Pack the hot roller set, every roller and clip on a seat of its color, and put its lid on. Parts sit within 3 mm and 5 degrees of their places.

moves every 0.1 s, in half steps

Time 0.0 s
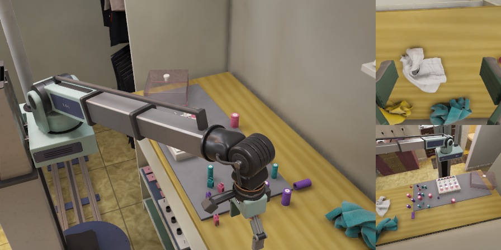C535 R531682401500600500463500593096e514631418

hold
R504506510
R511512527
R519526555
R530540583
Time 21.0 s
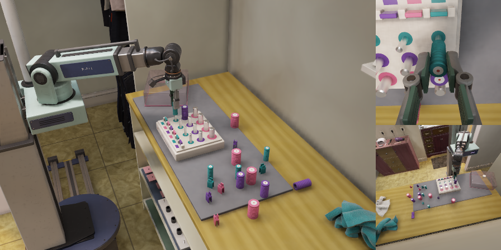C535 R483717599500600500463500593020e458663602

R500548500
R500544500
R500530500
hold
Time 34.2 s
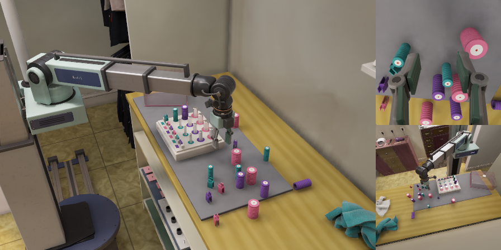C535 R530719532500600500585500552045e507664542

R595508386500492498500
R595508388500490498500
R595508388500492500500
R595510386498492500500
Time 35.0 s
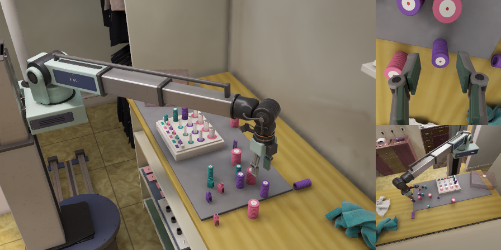C535 R560722498500600500580500559045e538666510

R523526475
hold
hold
hold
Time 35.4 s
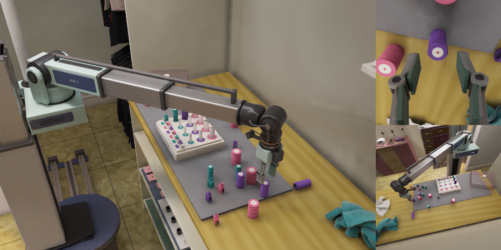C535 R563725495500600500580500560045e541669507

hold
R500514500
R498526500
R498538500
R500544500
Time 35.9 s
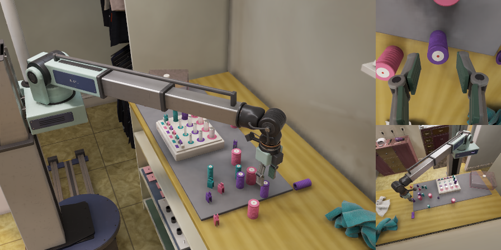C535 R562728495500600500580500560045e541672507

R500542500
R500538500
R500526500
hold
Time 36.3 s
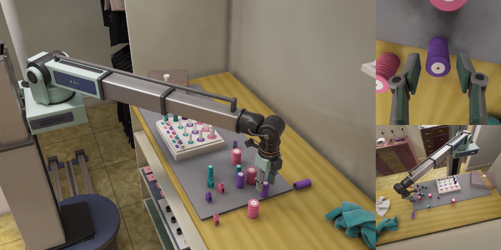C535 R562735495500600500580500560045e541678507

R500506500
R500502500500500500476
hold
hold
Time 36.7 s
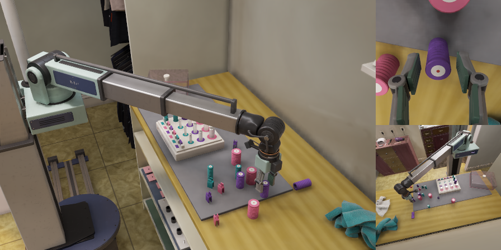C535 R562735495500600500580500560040e541678507

hold
hold
hold
R500496500500500500492
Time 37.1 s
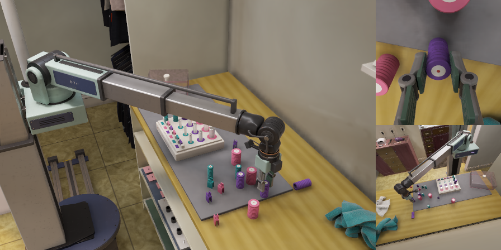C535 R562735495500600500580500560027e541678507

R500482500
R500460500
R498428502
R494404510500496500500
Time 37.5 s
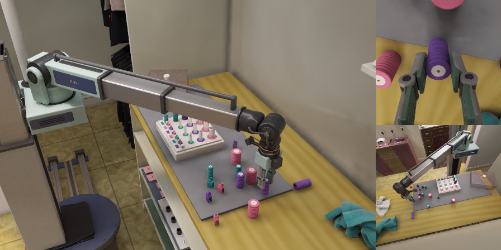C535 R562730495500600500580500560027e541674507

R476402537500486500500
R457416568500474500500
R438442595500464500500
R427464613500456500500
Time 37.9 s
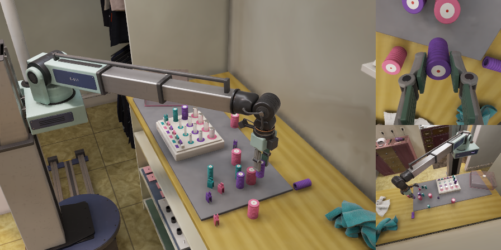C535 R557716503500600500573500569027e535661515

R422478619500454500500
R422482621500452500500
R422484623500452500500
R420484622500452500500
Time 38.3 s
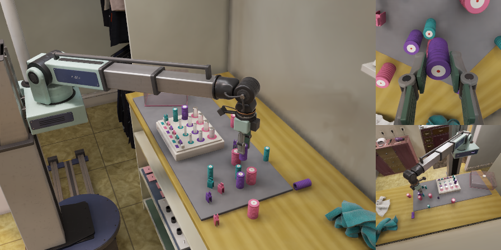C535 R544713522500600499552500585027e522658533

R420484620502452500500
R420484620502452500500
R422484621500454502500
R422484623500454502500
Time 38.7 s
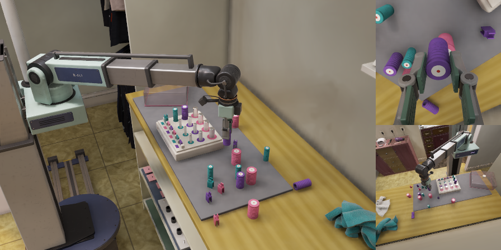C535 R531710541501600500528500596027e508656550

R420484622500454502500
R420484622502452500500
R420484622502452500500
R422484621500452500500
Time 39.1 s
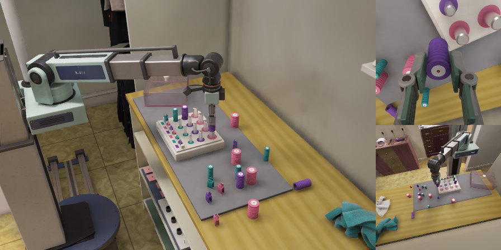C535 R518708560500600500502500600027e494654568

R422484623500452500500
R422484621500454500500
R425488617502454500500
R431496607502458500500
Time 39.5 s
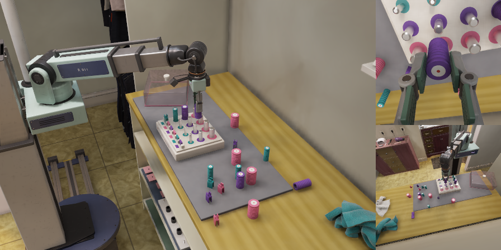C535 R505705579501600499476501597027e481653585

R448514578502470502500
R468530549500482502500
R485530521
R496520508500496500500
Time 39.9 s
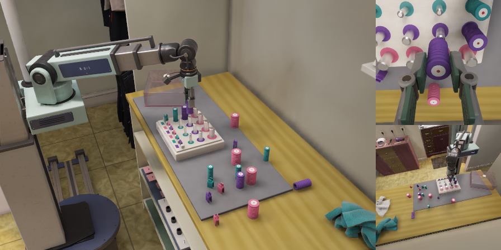C535 R498708589500600500463500593027e474656593

hold
hold
R500500500
hold
R500506500
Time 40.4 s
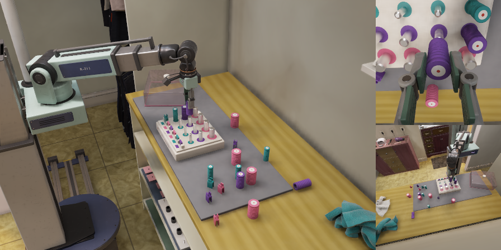C535 R498709590500600500463500593027e474656594

R500518502
R500532502
R500544502
R500548500
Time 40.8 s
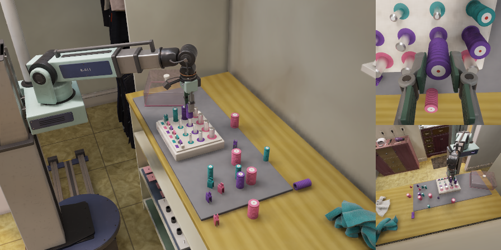C535 R498714590500600500463500593027e474660594

R500550500
R500548500
R500546500
R500536500
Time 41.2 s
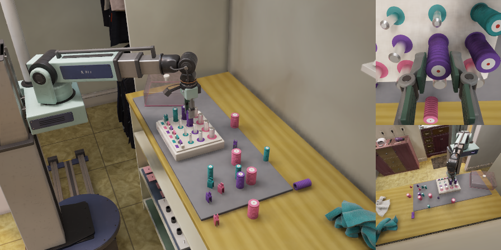C535 R498722590500600500463500593027e473666594

hold
R500510500
hold
hold
R500502500500500500510
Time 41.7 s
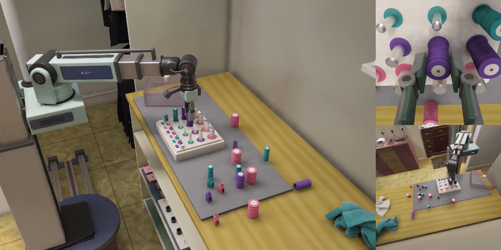C535 R498724590500600500463500593027e473669594

R500502500500500500509
hold
hold
R500496500
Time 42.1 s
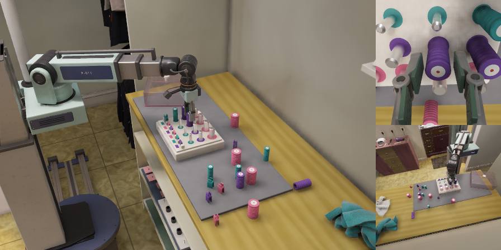C535 R498724590500600500463500593038e473669594

R500482500
R500460498
R508430494
R523412485
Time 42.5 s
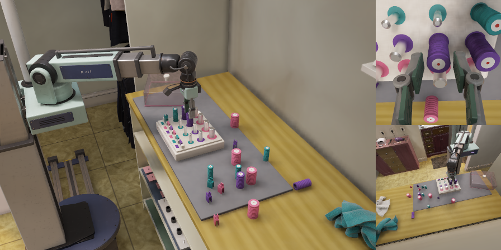C535 R498719590500600500463500593037e474665594

R556434465
R587468442
R612500425
R622516418
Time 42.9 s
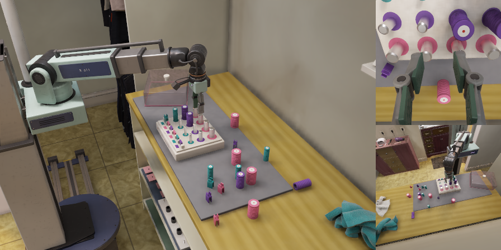C535 R510711582500600500463500593037e485658587

R624520418
R624522416
R624522416
R624520416
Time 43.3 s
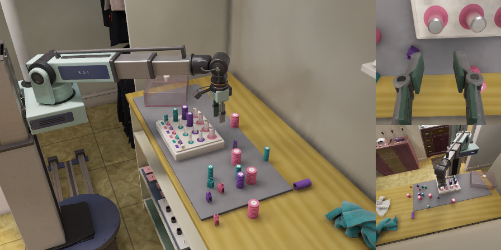C535 R530715570500600500463500593037e506660576

R624520418
R624522418
R624522418
R624522416
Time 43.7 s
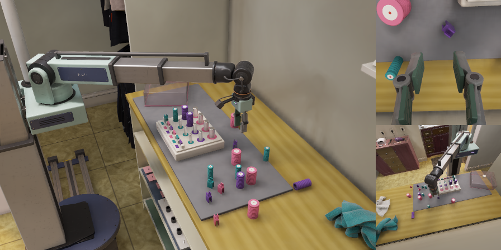C535 R550718557500600500463500593037e526663564

R620520417
R614522425
R587530442
R556536463
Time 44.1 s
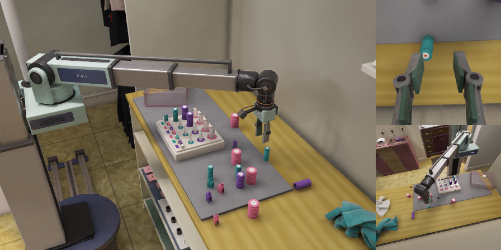C535 R568721545500600500463500593037e545666552

R527530481
hold
hold
hold
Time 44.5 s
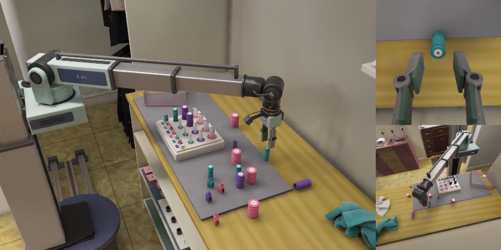C535 R572725543500600500463500593037e548669550

hold
R500512500
R500526500
R500538500
R500544500
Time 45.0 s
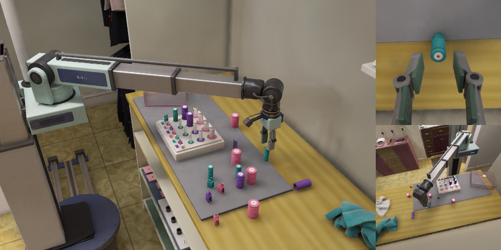C535 R572728543500600500463500593037e548672550

R500544500
R500538500
R500528500
hold
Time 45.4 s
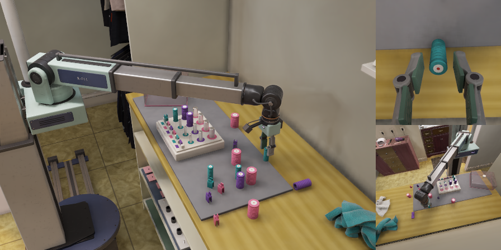C535 R572735543500600500463500593037e548678550

R500506500
R500500500500500500476
hold
hold
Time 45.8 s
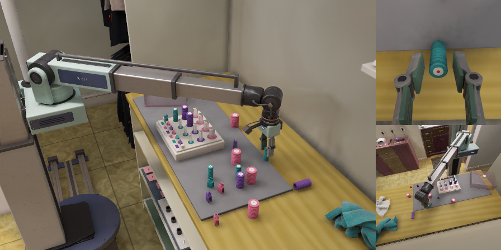C535 R572735543500600500463500593029e548678550

hold
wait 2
R500498500500500500493
R500482500
R498460500
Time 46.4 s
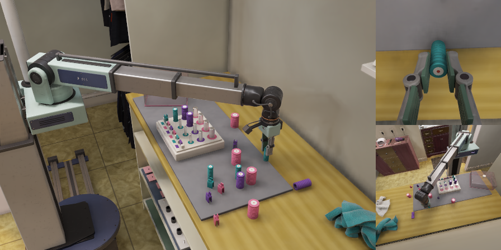C535 R572735543500600500463500593019e548678550

R490428506
R475408515
R442410531
R412428548
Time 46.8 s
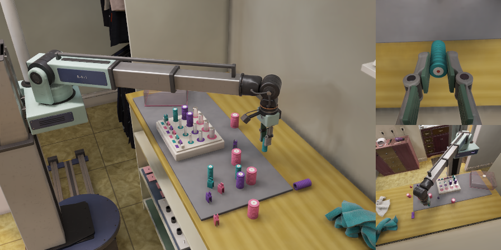C535 R569722544500600500463500593019e545667552

R387450561
R377462566
R373468568
R373468568
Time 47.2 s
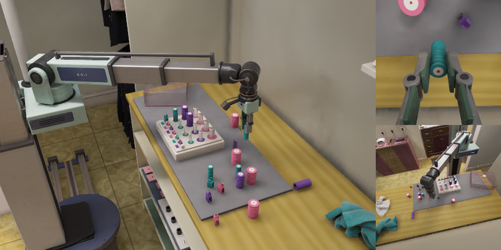C535 R550715554501600500463501593019e526660561

R371470570
R373470570
R373468570
R373468568
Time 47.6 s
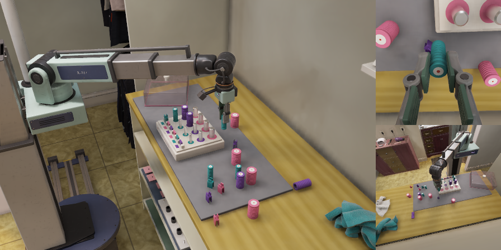C535 R529710565501600500463501593019e505656572

R373470568
R373470570
R373470570
R373472568
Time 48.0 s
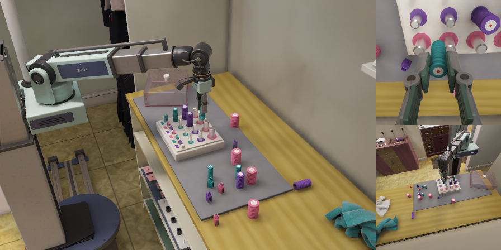C535 R508705575501600500463501593019e484653581

R379486564
R391506559
R424528543
R455542524
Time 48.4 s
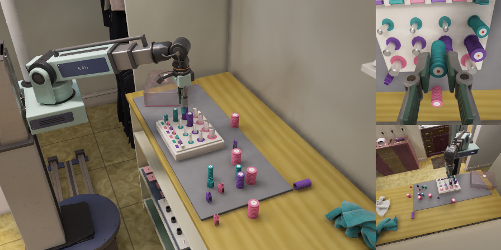C535 R490704585501600500463501593019e466653590

R482536509
hold
hold
R500502500
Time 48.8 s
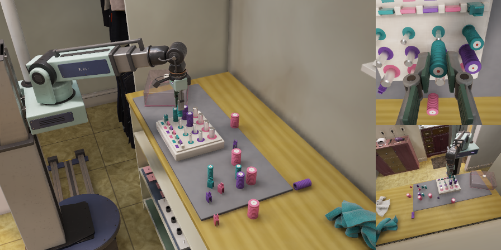C535 R488709586500600500463500593019e464656591

hold
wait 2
R500512500
R500526500
R500540500
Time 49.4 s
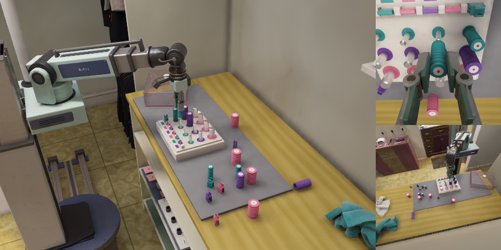C535 R488711586500600500463500593019e464658591

R500548500
R500550500
R500550500
R500548500
